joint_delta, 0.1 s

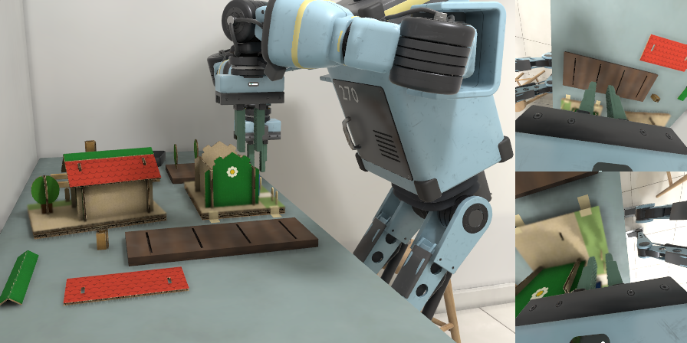R joints 102 33 -96 130 74 -87 7, 334 -100 50, 0 1 -100, -100 0 0, 18. L joints 112 56 -79 113 93 -99 -32, 456 273 186, -1 0 -100, 100 1 -1, 20. Torso joints 430. Base. Camera 695 1144 361, -27 -93 -24, -96 28 1

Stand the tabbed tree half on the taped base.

R525556524512541492451502 L500499500500500500501500 B500500500
